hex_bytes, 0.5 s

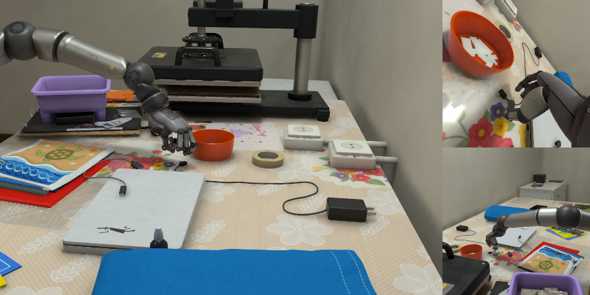R -92 402 1011, 1 100 -5, 87 -3 -49, 14, tips 14 21 90, 14 57 92, 5 37 62, -8 34 56. Camera 430, 1 35 94, 100 -2 0

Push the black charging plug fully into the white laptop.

8168178368197FC8A3D4D800800800800800800800800800800800800
